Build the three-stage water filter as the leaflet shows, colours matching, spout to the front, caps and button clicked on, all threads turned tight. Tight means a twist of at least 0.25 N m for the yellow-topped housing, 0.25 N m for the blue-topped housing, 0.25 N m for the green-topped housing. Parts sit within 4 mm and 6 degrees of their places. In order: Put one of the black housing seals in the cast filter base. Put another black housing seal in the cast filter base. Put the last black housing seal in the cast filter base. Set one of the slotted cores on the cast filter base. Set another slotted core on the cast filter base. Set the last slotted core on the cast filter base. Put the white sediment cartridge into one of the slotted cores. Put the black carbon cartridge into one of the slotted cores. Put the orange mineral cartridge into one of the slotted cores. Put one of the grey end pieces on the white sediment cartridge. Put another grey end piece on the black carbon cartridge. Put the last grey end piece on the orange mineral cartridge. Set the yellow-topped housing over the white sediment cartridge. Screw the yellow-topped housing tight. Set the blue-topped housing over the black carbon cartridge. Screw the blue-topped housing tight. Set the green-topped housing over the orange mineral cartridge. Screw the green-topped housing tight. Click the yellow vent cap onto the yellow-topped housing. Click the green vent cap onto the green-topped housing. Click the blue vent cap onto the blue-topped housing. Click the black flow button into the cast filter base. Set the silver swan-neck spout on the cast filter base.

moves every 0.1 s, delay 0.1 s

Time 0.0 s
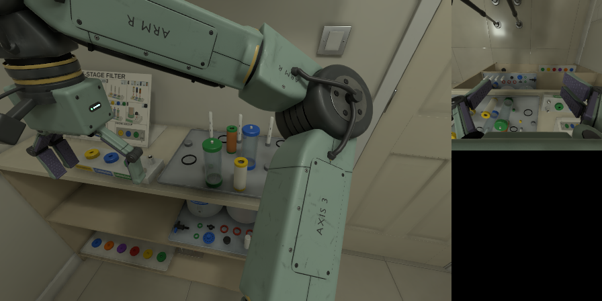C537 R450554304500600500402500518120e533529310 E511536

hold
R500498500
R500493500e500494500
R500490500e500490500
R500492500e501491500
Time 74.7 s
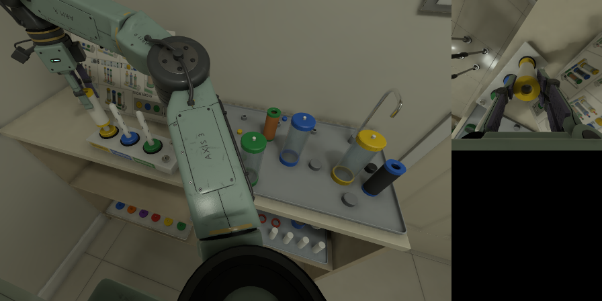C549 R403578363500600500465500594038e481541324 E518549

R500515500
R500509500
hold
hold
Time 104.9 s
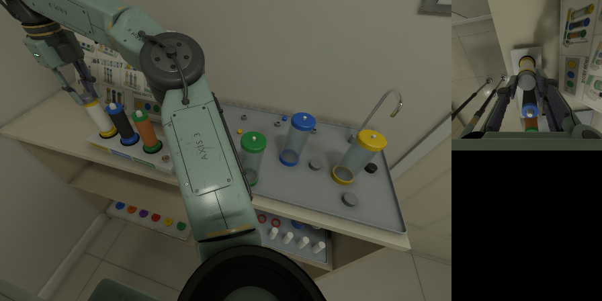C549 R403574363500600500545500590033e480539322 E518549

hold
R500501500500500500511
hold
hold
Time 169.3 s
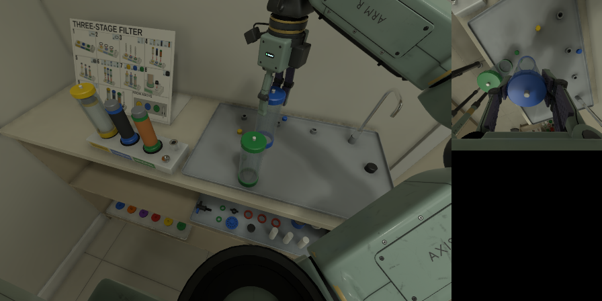C549 R523565344500600500561500580055e580539279 E518549

R442473507500455500500
R442473507500454501500
R441474506500454501500e457484535
R441474507500454500500e454476526
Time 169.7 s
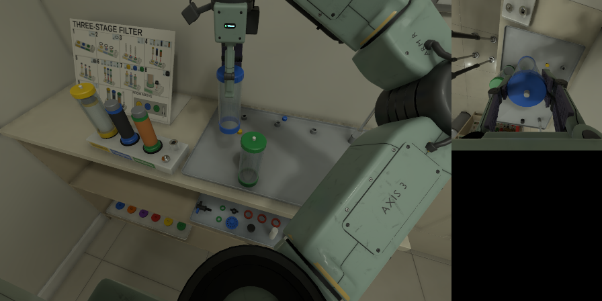C549 R499554347500600500499500600055e566536298 E518549

R442473506501454500500e452474520
R444473505503454503500e457482518
R446474503505454505500e462490517
R450476502506455506500e466496517
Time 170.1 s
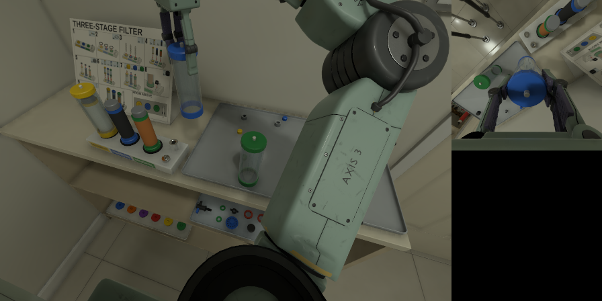C549 R476543349498600501439498579055e547527308 E518549

R449479502507454505500e463499517
R446486504507453503500e459501517
R446493505507455501500e455501516
R443496505507454499500e451501514
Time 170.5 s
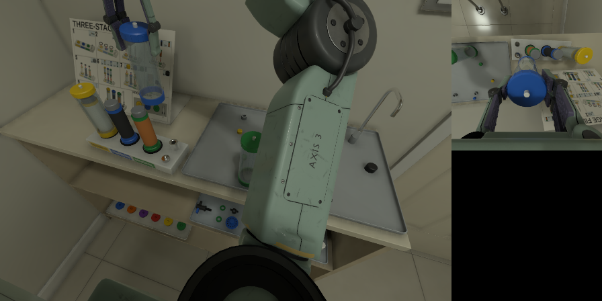C549 R454535350490599506404489525055e531526315 E518549

R444499505507456499500e450502512
R451502505506461498500e455502508
R458505505504468498500e461502504
R471509505501479497500e471501501
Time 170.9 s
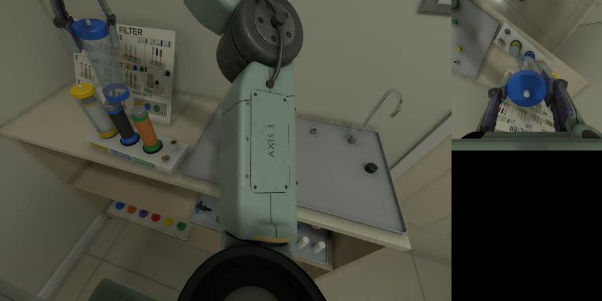C549 R433535352489599507406492466055e511527319 E518549

R483512505499489497500e481502501
R493510504e492502501
R498505502500499499500
hold
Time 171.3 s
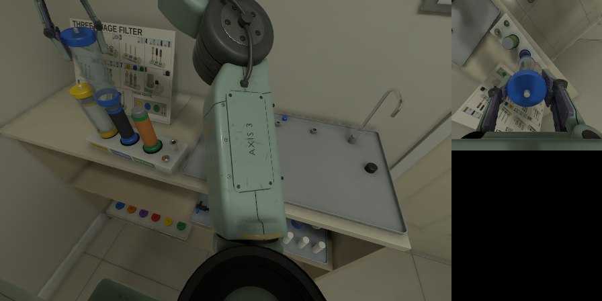C549 R426539353491599505412495453055e501527320 E518549

hold
R498507502499500498500
R496515505497500496500e491502501
R493524506496500494500e488504502
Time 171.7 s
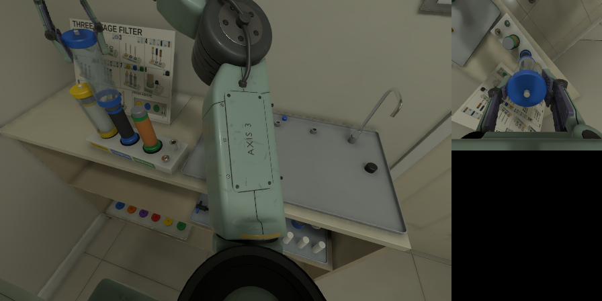C549 R426541353493600504412496453055e501527320 E518549

R493529504496500494500e490507504
R495535502
R498540501
R500542501
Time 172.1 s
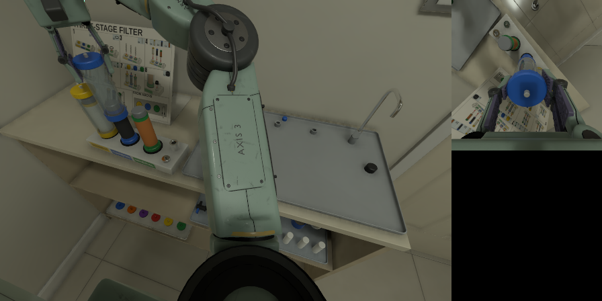C549 R424554355500600500412500453055e498531322 E518549

R501541500
R500532500
R500522500
R500516500
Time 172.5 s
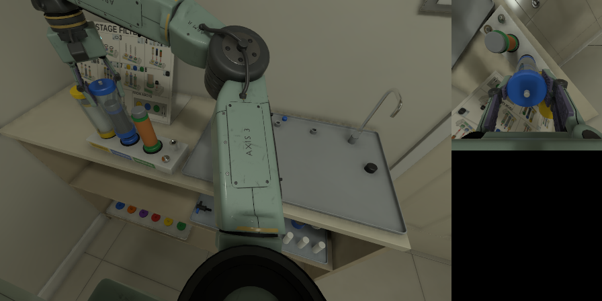C549 R424568355500600500412500453055e503538326 E518549

R501513499
R500508499
hold
hold
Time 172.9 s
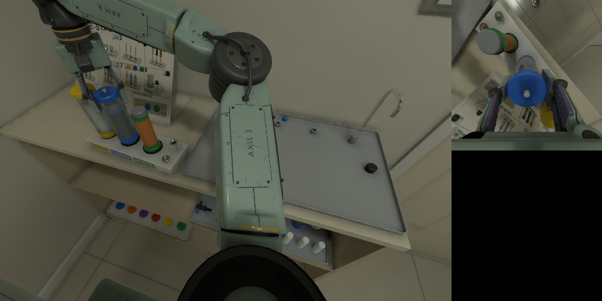C549 R424574355500600500412500453055e505541327 E518549

R500501500500512500500
R501501500500525500500
R501501500500537500500
R501501500500545500500
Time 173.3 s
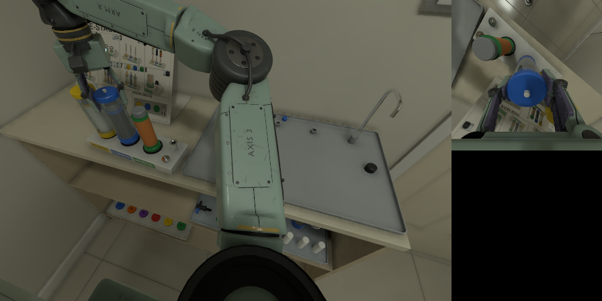C549 R424574355500600500406500467055e505540327 E518549

R501501500500551500500
R501501500500553500500
R501501500500555500500
R501501499500555500500e501495497
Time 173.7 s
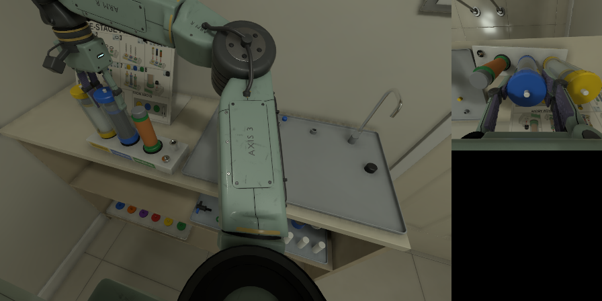C549 R424574355500600500410500543055e506536325 E518549

R501501499500555500500
R501501499499554500500e501502501
R501501499499554500500e501503502
R501501499500554500500
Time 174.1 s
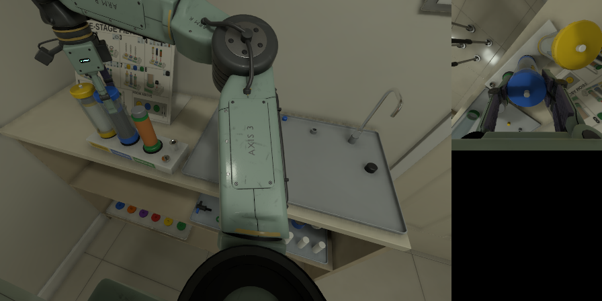C549 R424574355500600500465500594055e506534324 E518549

R501501499500554500500e501502501
R501501499499555500500
R501501499499555500500e500500500
R500501498500554500500e500502501
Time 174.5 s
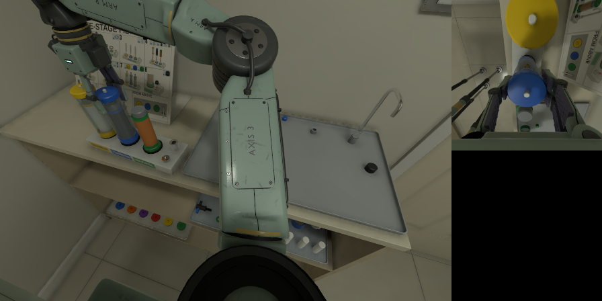C549 R424574355500600500540500592055e506534324 E518549

R500501498499555500500
R500501498499554500500e500501501
R500501499499554500500e500502501
R500501499499553500500e500502501
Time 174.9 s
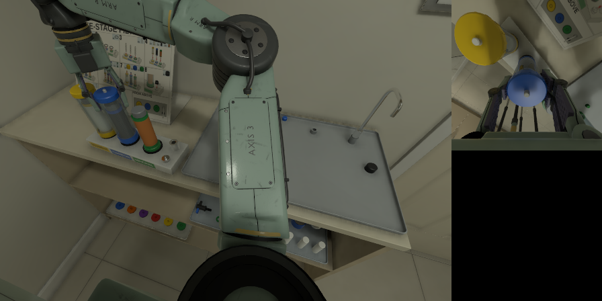C549 R424574355500600500592500538055e506534324 E518549

R500501499499555500500e499504502
R500501499499554500500
R500501499499553500500e500502501
R499501499500555500500e500503502
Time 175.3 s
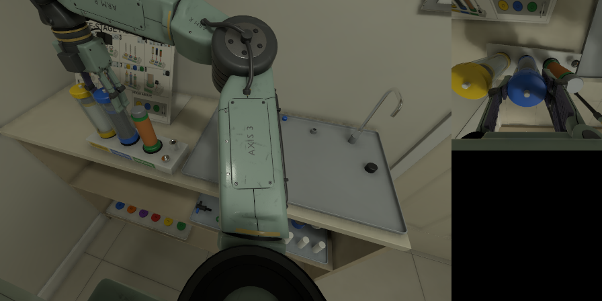C549 R423574355500600500593500463055e506534324 E518549

R499501499500554500500
R500501500500552500500
R500501500500546500500
R500501500500538500500
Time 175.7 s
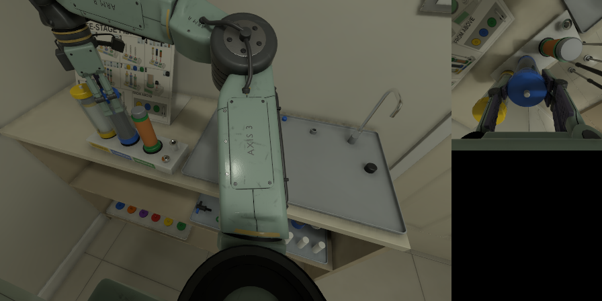C549 R423574355500600500543500410055e506533324 E518549

R500501500500528500500
R500501500500518500500
R500501500500509500500
hold
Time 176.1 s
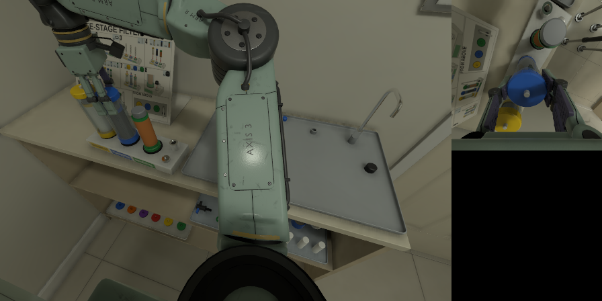C549 R423574355500600500508500400055e506530322 E518549

hold
R500500500500500500500
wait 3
R500500500500500500511
hold
hold
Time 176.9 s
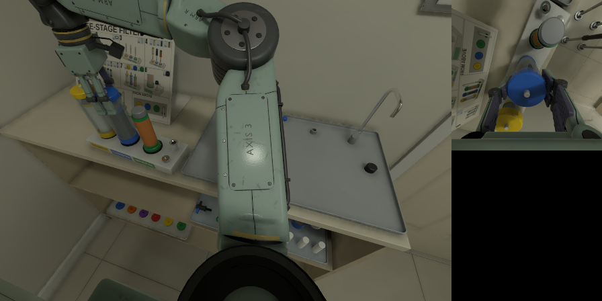C549 R423574355500600500507500400056e506530322 E518549

hold
R500500500500499500500
R500501500500488500500e501512507
R500501500500475500500
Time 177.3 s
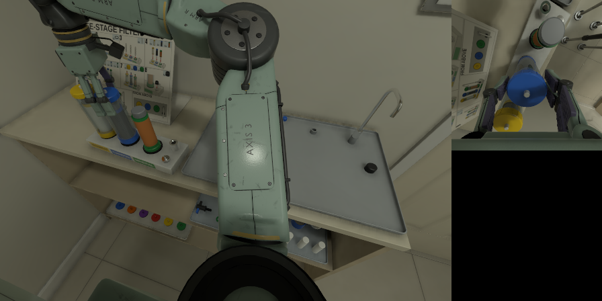C549 R423574355500600500507500400066e506530322 E518549

R501501500500461500500e501518509
R501500499500451500500
R500500499500446500500
R500500500500444500500
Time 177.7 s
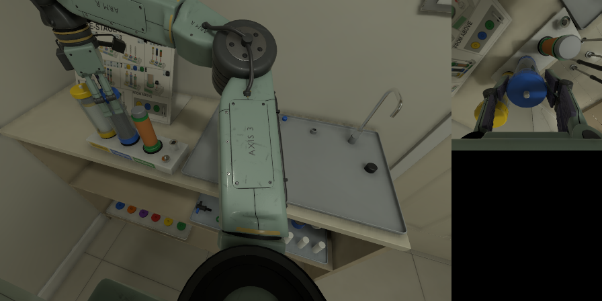C549 R424574355500600500553500415066e506537325 E518549

R500501500500445500500
R500501500500444500500e499505503
R500500500500444500500
R500500500500443500500
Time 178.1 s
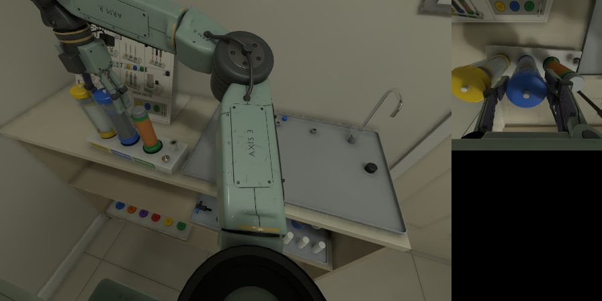C549 R424574355500600500598500478066e506540327 E518549

R500500500500444500500
R500500500500445500500
R500500500500444500500
R500500499500444500500
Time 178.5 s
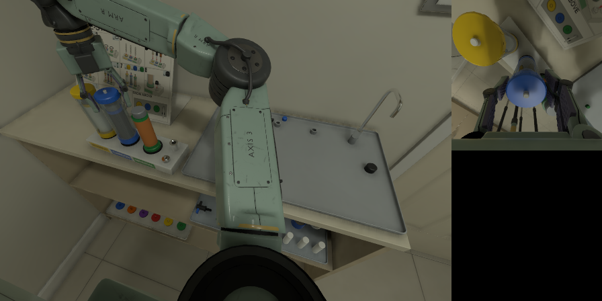C549 R424575355500600500584500555066e505544328 E518549

R500500500500444500500
R500500500500445500500e501496498
R500500500500444500500
R500500500500444500500e500498499
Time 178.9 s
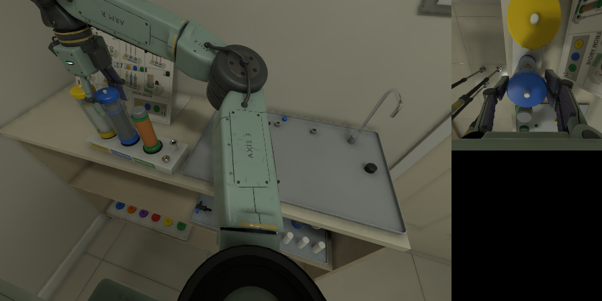C549 R424574355500600500529500596066e504545329 E518549

R500500500500443500500
R500500500500444500500e500496499
R500500500500444500500
R500500500500444500500
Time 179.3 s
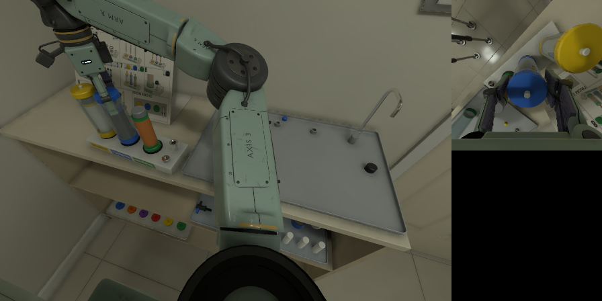C549 R424574355500600500452500588066e504545329 E518549

R500501500500444500500e499503501
R500500500500445500500e501495498
R500499500500444500500
R500499500500444500500
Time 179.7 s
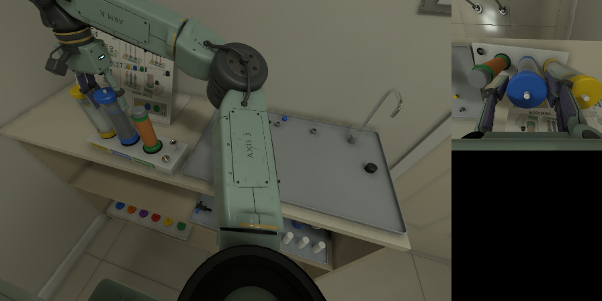C549 R424575355500600500402500518066e504545329 E518549

R500501500500444500500e501499500
R500501500500444500500e502495498
R500499500500451500500
R500500500500460500481
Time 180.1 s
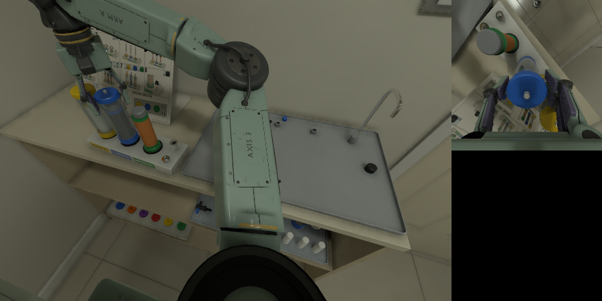C549 R424575355500600500413500451066e505544329 E518549

R500500501500475500500
hold
hold
hold
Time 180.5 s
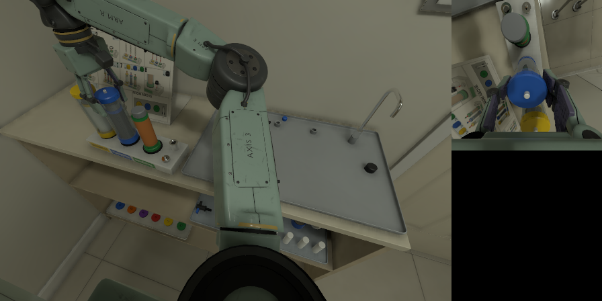C549 R424574355500600500446500416056e504545329 E518549

hold
hold
hold
R500500500500512500500
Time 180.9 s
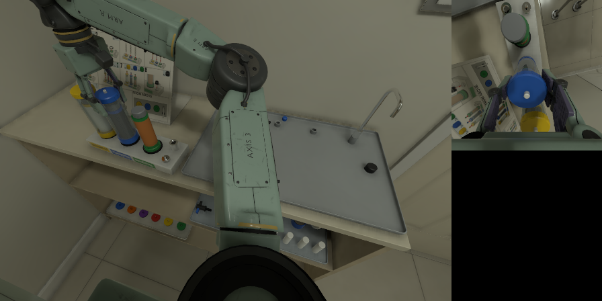C549 R424574355500600500446500416055e504545329 E518549

R500500500500525500500
R500500500500537500500
R500500500500545500500
R500501500500551500500
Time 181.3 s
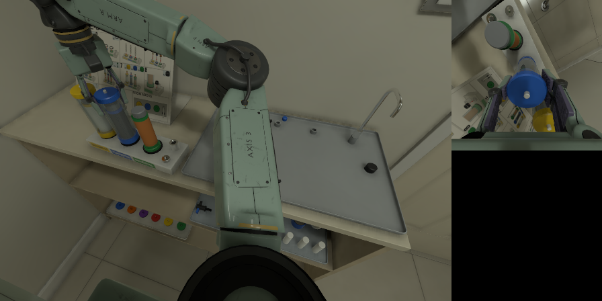C549 R424574355500600500418500442055e504544329 E518549

R500501500500553500500
R500501500500555500500
R500501500500556500500
R500501500500556500500
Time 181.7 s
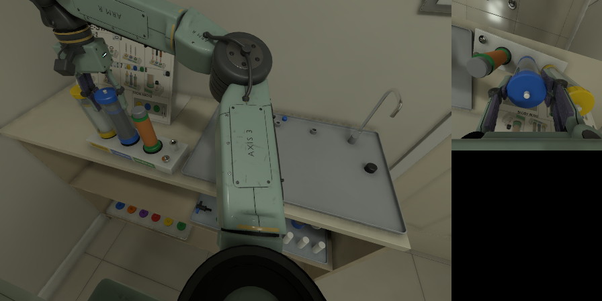C549 R424574355500600500401500514055e505541327 E518549

R501501500500555500500
R501501500500555500500
R501501500500557500500
R501501500500555499500e500497498
